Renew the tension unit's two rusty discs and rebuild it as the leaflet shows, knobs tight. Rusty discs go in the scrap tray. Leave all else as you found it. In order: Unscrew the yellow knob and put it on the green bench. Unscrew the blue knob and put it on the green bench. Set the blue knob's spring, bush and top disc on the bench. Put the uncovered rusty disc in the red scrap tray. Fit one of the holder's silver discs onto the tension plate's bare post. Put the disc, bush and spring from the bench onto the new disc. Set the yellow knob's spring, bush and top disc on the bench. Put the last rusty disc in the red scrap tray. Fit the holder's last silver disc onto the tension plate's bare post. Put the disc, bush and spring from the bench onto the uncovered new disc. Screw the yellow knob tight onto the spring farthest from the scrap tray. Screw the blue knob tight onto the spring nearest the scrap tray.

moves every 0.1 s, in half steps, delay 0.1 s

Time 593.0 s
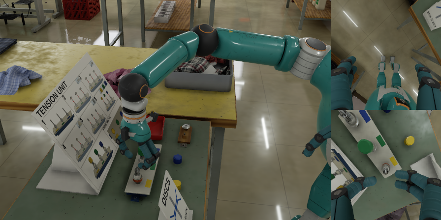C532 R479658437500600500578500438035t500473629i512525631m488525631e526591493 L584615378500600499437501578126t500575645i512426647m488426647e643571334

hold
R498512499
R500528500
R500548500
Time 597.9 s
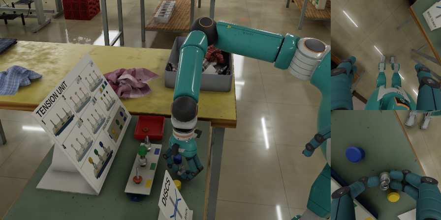C532 R511683451500600500578500438018t500480630i512516631m488515631e529592515 L584615378500600500437501578126t500575645i512426647m488426647e643571334

R500508500
R500502500
hold
hold
R500504500500502500500t500503498i500497499m500498499
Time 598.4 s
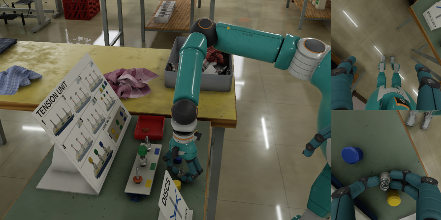C532 R511684451500600500578500438018t500480630i512516631m488515631e529593515 L584615378500600500437501578126t500575645i512426647m488426647e643571334

Rt500500501i500499500m500499500
R500504500500504500500t500498500i500502500m500502500
Rt500497500i500503500m500503500
R500504500500504500500t500495500i500505500m500505500
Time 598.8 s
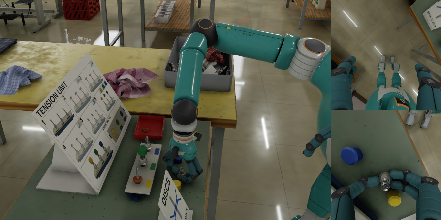C532 R511684451500600500577500436021t500478629i512517631m488516631e529593515 L584615378500600500437501578126t500575645i512426647m488426647e643571334

Rt500492500i500509500m500509500
R500498500500502500500t500496500m500509500
R500494500500504500500i500507500m500508500
R500482500i500503500m500503500
